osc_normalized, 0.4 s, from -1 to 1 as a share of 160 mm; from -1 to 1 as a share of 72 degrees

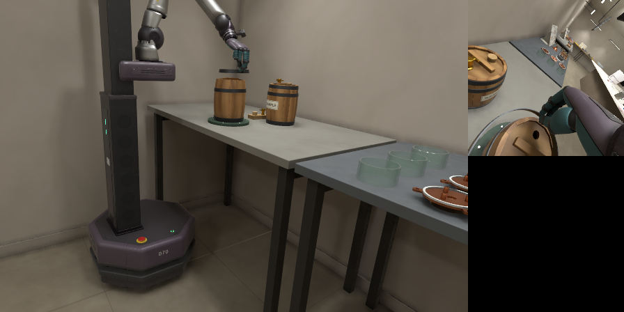R 367 -289 1051, 1 -9 -100, 8 -99 9, 0, tips 17 43 124, 22 53 125, 5 50 124, -10 43 56, -22 42 51. Base. Camera -486 -1409 1073, 57 76 -29, 81 -58 6

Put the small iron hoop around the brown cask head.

[-0.062, -0.059, -0.103, -0.002, -0.003, 0.006, 1.00, 0.000, 0.000, 0.000, 0.000, 0.000, 0.000, 0.000, 0.000, 0.000, 0.000, 0.000, 0.000, 0.000, 0.000, 0.000, 0.000, 0.000, 0.000]
